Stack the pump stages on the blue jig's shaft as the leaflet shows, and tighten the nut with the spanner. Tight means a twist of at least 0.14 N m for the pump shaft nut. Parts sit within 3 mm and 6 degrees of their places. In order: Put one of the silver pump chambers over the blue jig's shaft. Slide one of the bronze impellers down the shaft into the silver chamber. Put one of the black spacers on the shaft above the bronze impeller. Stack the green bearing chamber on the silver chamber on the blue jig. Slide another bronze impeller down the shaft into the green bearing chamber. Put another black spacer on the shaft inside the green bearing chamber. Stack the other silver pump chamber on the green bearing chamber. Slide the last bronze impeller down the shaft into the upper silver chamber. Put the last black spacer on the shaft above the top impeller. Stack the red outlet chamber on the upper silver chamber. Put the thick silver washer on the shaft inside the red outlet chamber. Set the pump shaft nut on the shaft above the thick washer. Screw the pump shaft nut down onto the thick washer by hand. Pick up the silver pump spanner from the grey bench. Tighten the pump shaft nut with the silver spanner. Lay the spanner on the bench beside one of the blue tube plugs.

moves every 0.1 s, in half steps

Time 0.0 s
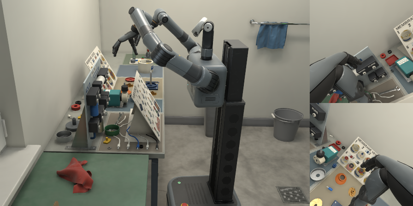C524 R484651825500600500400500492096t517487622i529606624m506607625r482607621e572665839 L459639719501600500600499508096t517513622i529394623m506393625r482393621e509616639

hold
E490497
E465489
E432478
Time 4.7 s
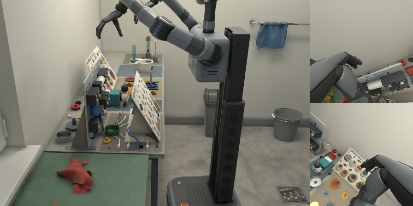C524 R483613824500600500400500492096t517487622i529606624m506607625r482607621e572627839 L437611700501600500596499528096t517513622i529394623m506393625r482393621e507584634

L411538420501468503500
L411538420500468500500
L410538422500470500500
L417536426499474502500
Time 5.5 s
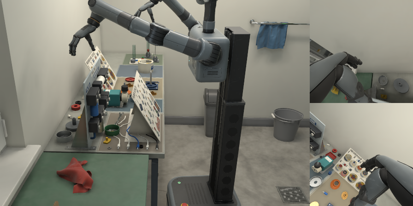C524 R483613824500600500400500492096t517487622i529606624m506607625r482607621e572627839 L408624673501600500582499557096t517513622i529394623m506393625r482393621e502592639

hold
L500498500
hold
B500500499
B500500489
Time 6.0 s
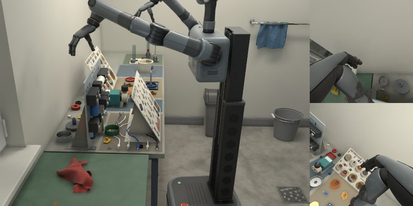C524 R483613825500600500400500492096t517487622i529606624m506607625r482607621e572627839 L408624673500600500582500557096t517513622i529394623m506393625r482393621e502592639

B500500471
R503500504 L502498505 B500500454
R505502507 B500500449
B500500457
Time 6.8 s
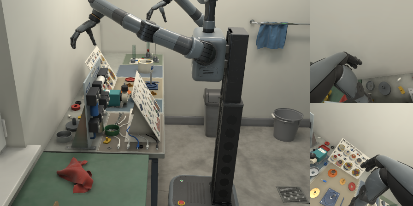C524 R503613839499600500400499508096t517487622i529606623m506607625r482607621e592627840 L404623702500600500590500543096t517513622i529394623m506393625r482393621e491592653

hold
hold
hold
L502500501
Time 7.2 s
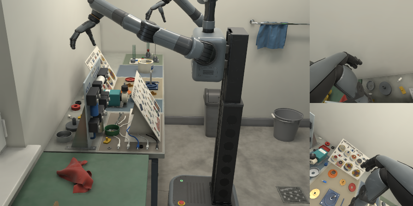C524 R502613839500600500400500507096t517487622i529606623m506607625r482607621e591627840 L404623702500600500590500543096t517513622i529394623m506393625r482393621e491592653

hold
hold
hold
Rm500499500
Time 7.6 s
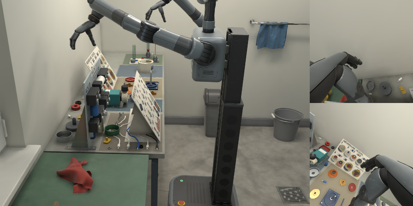C524 R502613839500600500400500508096t517487622i529606623m506607625r482607621e592627840 L404624701500600500590500543096t517513622i529394623m506393625r482393621e491592653

Rm500485500r501492501
Rm500453486r503463497
Ri500499500m500444466r505438472
Rm500456454r504445451
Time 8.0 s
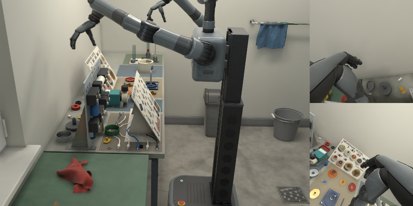C524 R502613839500600500400500508080t517487622i529606624m506563612r485569617e592627840 L404624702500600500590500543096t517513622i529394623m506393625r482393621e491592653

Rm500481464r502471454
Rr500493474
Rm500499494
Rm500499498r500500494
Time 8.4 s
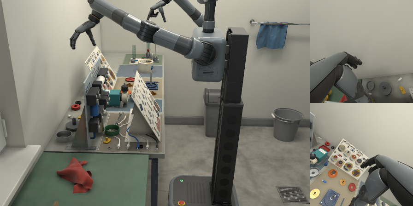C524 R502613839500600500400500508071t517487622i529605624m506544576r487540571e592627840 L404623702500600500590500543096t517513622i529394623m506393625r482393621e491592653

R499506496t500503501i500498501 L505500493
R494516492 L512500483
R490534481498500499500 L525500466
R483556471496502501500 L541498444
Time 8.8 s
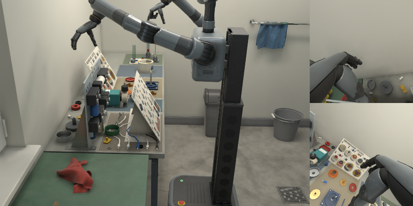C524 R501617837500600499400500508067t517489623i529603624m506544575r487540567e593629839 L407624698500600500590500543096t517513622i529394623m506393625r482393621e492592647

R476576460496502501500 L557498422
R472590452494502500500 L568500409
R470596447491504501500e520520490 L572502402
R467600448489504502500e520512490 L572500402
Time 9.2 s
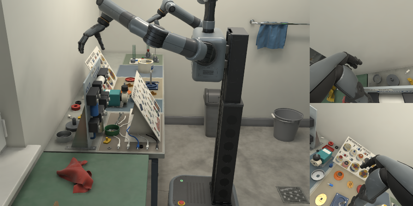C524 R495636827500600495400501510067t517490623i529603624m506544575r487540567e596634838 L420623680499600500590501543096t517513622i529394623m506393625r482393621e502591624

R469600451489504502500 L572500404
R469600451489504500500 L572500404
R469602451489504500500 L572502403
R467602450489504502500 L572502403
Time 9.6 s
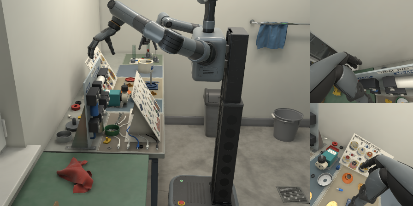C524 R488658816500599486401502512067t517490623i529603625m506544575r487540567e598635837 L436624659499600500590501543096t517513622i529394623m506393625r482393621e520593605

R467600450489504502500e489488507 L572508402
R469600451489506502500 L572518404
R469602451489506502500 L568532409
R467602450489504502500 L561550417
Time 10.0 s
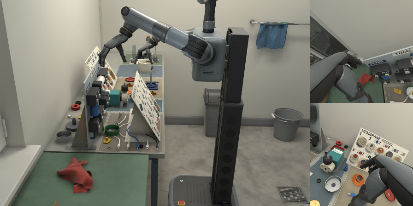C524 R481680804498597477401502516067t517490623i529603625m506544575r487540567e593633839 L452628638500600500590500543096t517513622i529394623m506393625r482393621e544595594

R466602452490504503500 L549566432
R465602454490504503500e453556501 L533576454
R465602454490504503500 L517568474
R466604452490504503500 L506550489
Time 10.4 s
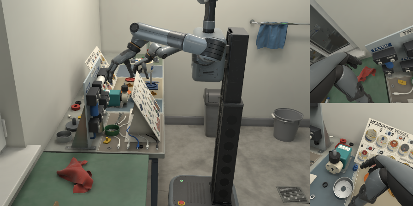C524 R474702793497595470402502518067t517490623i529603625m506544575r487540567e583644839 L460642627500600500590500543096t517513622i529394623m506393625r482393621e560596592

R472600454 L501528498
R477590462497502501500
R485572478497502501500
R493548491
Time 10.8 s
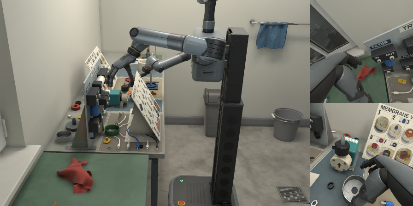C524 R468721785496594466402503520067t517490623i529603625m506544575r487540567e578662832 L460646627500600500590500543096t517513622i529394623m506393625r482393621e560596592

R499526497
hold
hold
R499500502
hold
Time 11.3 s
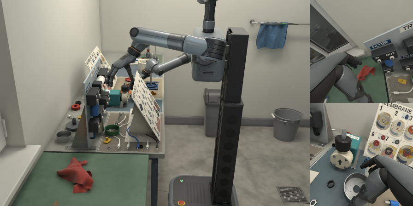C524 R468725785495594466402502520067t517490623i529603625m506544575r487540567e578664830 L460646627500600500590500543096t517513622i529394623m506393625r482393621e560596592

R501502503
R502506507
R503512510
R502518505
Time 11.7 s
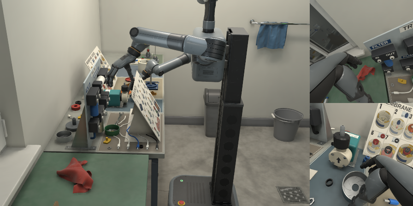C524 R469727786495594466402502520067t517490623i529603625m506544575r487540567e578664830 L460646627500600500590500543096t517513622i529394623m506393625r482393621e560596592

R500522500
R500520500
R500514500
hold
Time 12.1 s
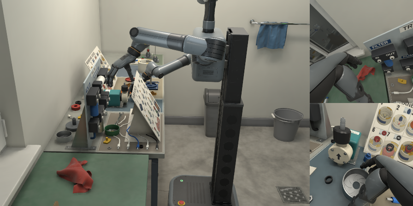C524 R468731786495594466402502520067t517490623i529603625m506544575r487540567e578666829 L460646627500600500590500543096t517513622i529394623m506393625r482393621e560596592

hold
Rt500503501i500496501
Rt500505501i499493501
hold
Rt500505500
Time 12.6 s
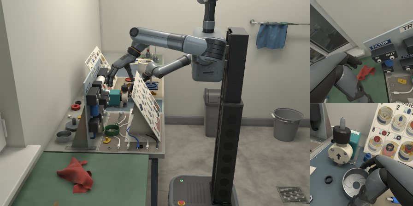C524 R468731786495594466402502520059t517495624i528597626m506544575r487540567e578666829 L460646627500600500590500543096t517513622i529394623m506393625r482393621e560596592

Rt500504500i500501500
Rt500504500i500502500
Rt500504500
Rt500504500i500501500
Rt499500500
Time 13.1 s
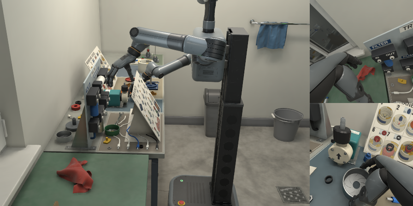C524 R469731786495594466402502520054t517500624i528599625m506544575r487540567e578666829 L460646627500600500590500543096t517513622i529394623m506393625r482393621e560596592

Rt500504501i500495501m500500499r500500499
Rt500512501i499486502m500500497r500500497
Rt501522500i499478501
Rm500500497r500500497
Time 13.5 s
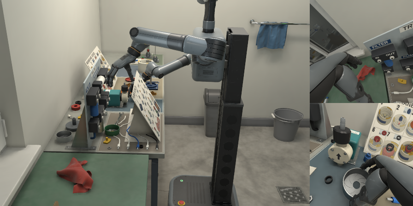C524 R468731786495594466402502520051t516502624i528595626m506544572r487540564e578666829 L460646627500600500590500543096t517513622i529394623m506393625r482393621e560596592

Ri499481501m500500497r500500497
Rm500500497r500500497
Rm500500497r500500497
Rt503520500m500500497r500500497
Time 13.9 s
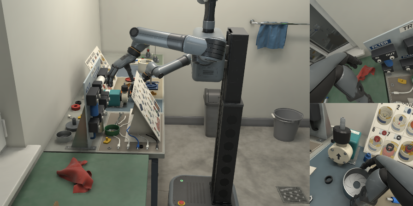C524 R468731786495594466402502520050t515502624i528595626m506544569r487540560e578666829 L460646627500600500590500543096t517513622i529394623m506393625r482393621e560596592

R500498500
R500486500m500500497r500501498
R500472500
R499454504m500500497r500501498
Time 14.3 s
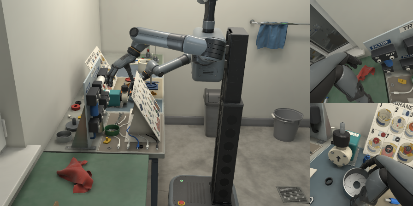C524 R469727786495594466402502520051t516502624i528595626m506544566r487541558e578665830 L460646627500600500590500543096t517513622i529394623m506393625r482393621e560596592

R496442511 L503500499
R486440540500494500500
R475446572500486500500i498480501m500501499r500502499
R466454596500478500500
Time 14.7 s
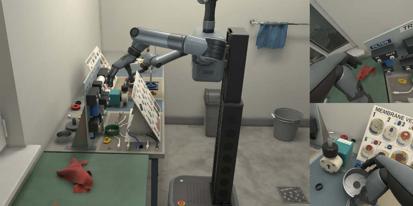C524 R465715797498594466401502513051t516502624i528595626m506544564r486542556e576653836 L461646627500600500590500543096t517513622i529394623m506393625r482393621e560596592

R463458610500472500500e455402533
R462458614500468500500e459444515
R467458607500466500500e459484503
R487456604500462500500e465502498
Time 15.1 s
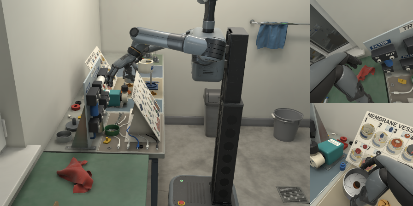C524 R458707821506594467401503488051t515502624i528595626m506545563r486543556e567640840 L460646627500600500590500543096t517513622i529394623m506393625r482393621e560596592

R513454602500460500500
R545456596500460500500
R569458588500460500500
R578460580500464500500
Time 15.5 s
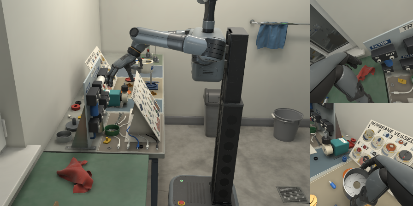C524 R468697842515594470408502460051t515502624i528595626m506545563r486543556e565639841 L460646627500600500590500543096t517513622i529394623m506393625r482393621e560596592

R577464576501470498500t504520500
R573470570499476497500
R565478563499482497500
R547494546501488498500
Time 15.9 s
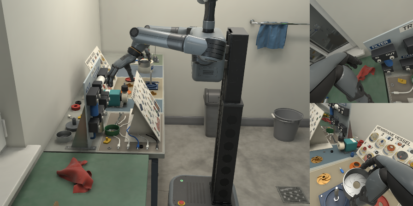C524 R481692856519594472415501447051t516502624i528595626m506545563r486543556e567636841 L461646627500600500590500543096t517513622i529394623m506393625r482393621e560596592

R527510526
R514512509
hold
hold
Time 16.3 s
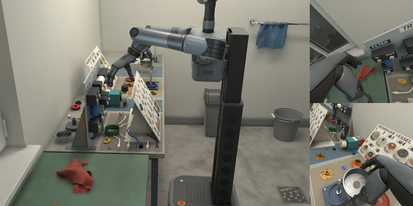C524 R485693859520594473417502445051t516502624i528595626m506545563r486543556e567636841 L460646627500600500590500543096t517513622i529394623m506393625r482393621e560596592

R500498500501500498500
hold
hold
R506500489e512486502
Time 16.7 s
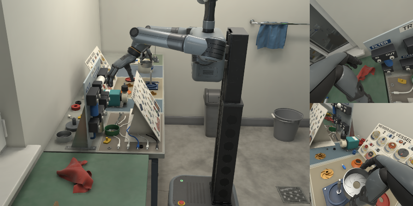C524 R485693860521594473417502445051t516502624i528595626m506545563r486543556e567637841 L461646627500600500590500543096t517513622i529394623m506393625r482393621e560596592

R514500477501500498500
R523502466
R528504457499500497500
R530506456
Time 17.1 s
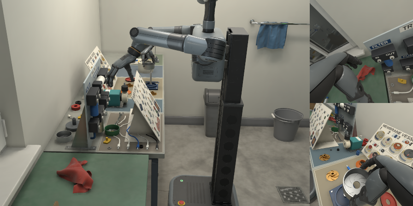C524 R490695851522594473417504444051t516502624i528595626m506545563r486543556e574632842 L461646627500600500590500543096t517513622i529394623m506393625r482393621e560596592

R524508462499500497500
R514514477
R505520491
R501530498
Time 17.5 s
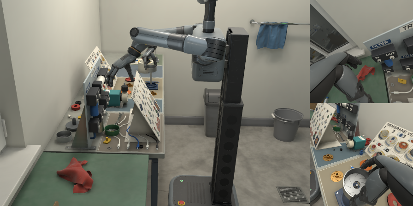C524 R493699847523593473417505444051t516502624i528595626m506545563r486543556e578630842 L461646627500600500590500543096t517513622i529394623m506393625r482393621e560596592

R500536500
R501542498
R503546499
R503548499e488524498
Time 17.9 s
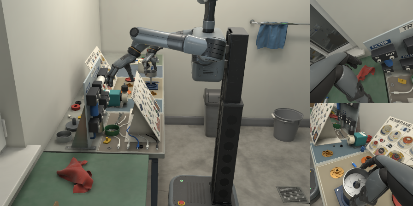C524 R493709847523593473417504444051t516502624i528595626m506545563r486543556e577636841 L461646627500600500590500543096t517513622i529394623m506393625r482393621e560596592

R500548500
R500546500
R500546500
R500540500
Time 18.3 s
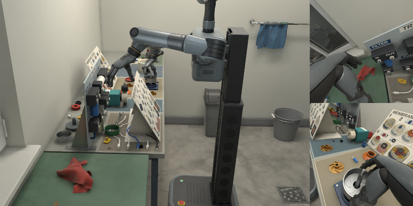C524 R493720847523593472417504445051t516502624i528595626m506545563r486543556e574643840 L461646627500600500590500543096t517513622i529394623m506393625r482393621e560596592

R500532500
R501522498
R503516499
R500514500
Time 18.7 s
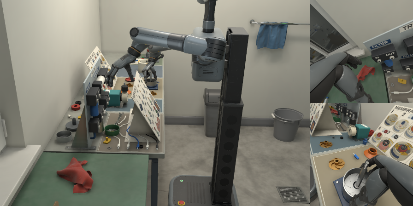C524 R493725847523593473417504445051t516502624i528595626m506545563r486543556e573647839 L461646627500600500590500543096t517513622i529394623m506393625r482393621e560596592

R500512500
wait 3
R500498500500500500500
hold
hold
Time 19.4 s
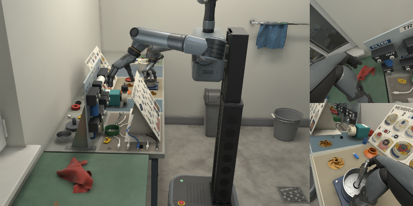C524 R492726847523593473417504445051t516502624i528595626m506545563r486543556e573648838 L461646627500600500590500543096t517513622i529394623m506393625r482393621e560596592

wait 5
Rt504520500i498482501
R501500498t502509500i499491501
R501504498501500498500t500499500i500500501
Ri500501500
Rt500499500i500501500
Rt500499500i500501500
Rt500497501i500503500
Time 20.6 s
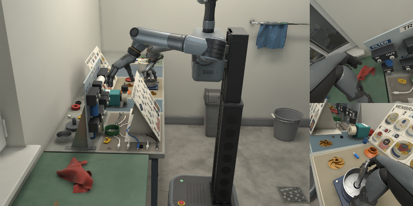C524 R493726847523593473417505445056t516499624i528598626m506545563r486543556e572648838 L461646627500600500590500543096t517513622i529394623m506393625r482393621e560596592

Rt501491499i501506498m500499505r500498504
Rm500498507r500497506
Rm500498508r500498507
Ri500504499m500500506r500499506
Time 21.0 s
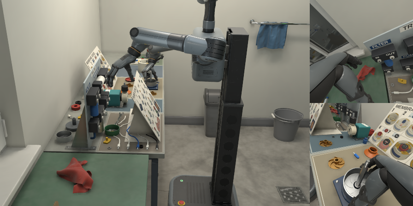C524 R492726847523593473417505445064t517491623i529601625m506543570r487541562e572648838 L461646627500600500590500543096t517513622i529394623m506393625r482393621e560596592

Rt500499500i501505498m500501504r500500505
Ri501506498m500501503
Ri500502499
R500498500i500499500
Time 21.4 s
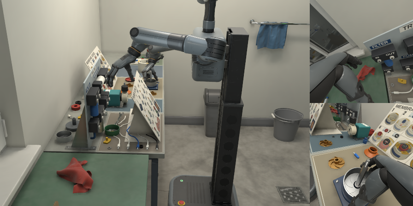C524 R493726847523593473417505445067t517490623i529604624m506544574r487541566e572648838 L461646627500600500590500543096t517513622i529394623m506393625r482393621e560596592

R500490500i500498501
R500480500
R500466500
R498452499
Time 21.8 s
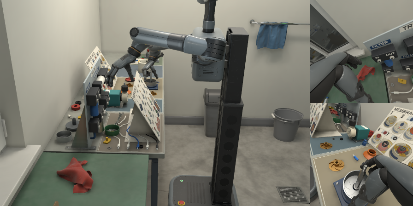C524 R493720847523593473417505445067t517490623i529603625m506544575r487541566e574645839 L461646627500600500590500543096t517513622i529394623m506393625r482393621e560596592

R498434499
R498414499i500499500
R478416503500506500500t500505501i499493501
R444436508500514500500t500511501i499487500e473478505
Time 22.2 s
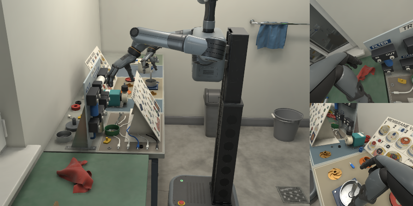C524 R489704847522594473415505447062t517493623i528598625m506544575r487541566e576636841 L461646627500600500590500543096t517513622i529394623m506393625r482393621e560596592

R418462511500526500500t500513499i499488498
R406484516502542501500t500511495i499490494
R408502514502554501500t500510490i499490487
R418512511502556501500t500512485i499489486
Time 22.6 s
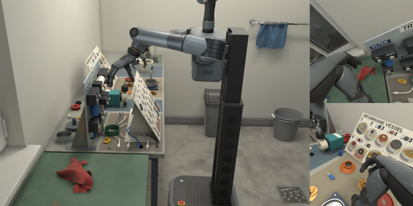C524 R469701850513594467403506477037t517509617i527581616m506544575r487541566e568637841 L460646627500600500590500543096t517513622i529394623m506393625r482393621e560596592

R429528509502556501500t500511488i499490490
R438546508504558501500t500510493i499490496
R451568508504558501500t500502500i500501500
R464586506504558501500t501505499i500495499m500500499r500500499
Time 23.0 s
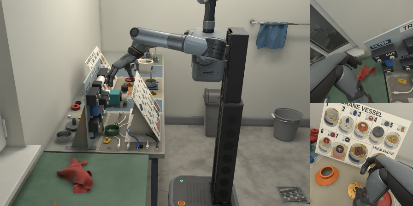C524 R456712852499594466402506520024t517518609i526574610m506544575r487541566e564641840 L461646627500600500590500543096t517513622i529394623m506393625r482393621e560596592

R476594502503548503500t500502499i500497499m500500501r500500501
R486594497503534503500t500504499e488542485
R495578496502522501500t500501499m500500501r500500501
R499554497t500506499i499494498m500500497r500500498
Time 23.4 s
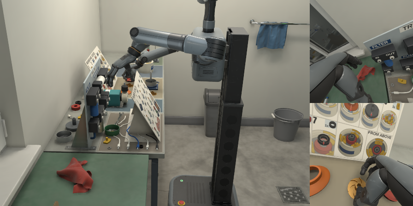C524 R453729852491594468409505542018t517522607i526569609m506544575r487541567e561649837 L461646627500600500590500543096t517513622i529394623m506393625r482393621e560596592

R501532498t500499500i500499500m500500499r500500499
Rt500503499i500496499m500500498r500500498
Rt500499500i500503501m500500502r500500501
R502500501t500500501m500500501
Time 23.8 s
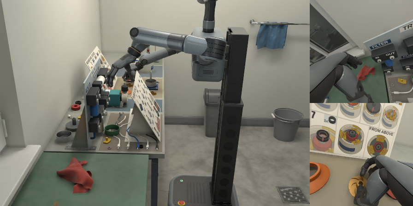C524 R453732852491594468409505542014t518524607i526566608m506544574r487541566e561652836 L461646627500600500590500543096t517513622i529394623m506393625r482393621e560596592

hold
R501502503
R501506503499502502500
R499508502
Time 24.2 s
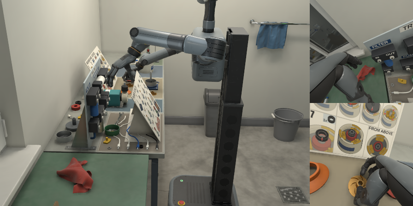C524 R453733853490594468410504543016t517523608i526569609m506544575r487541567e561652836 L461646627500600500590500543096t517513622i529394623m506393625r482393621e560596592

R499510502500502500500
R498510499500502500500
R500510500
R500510500
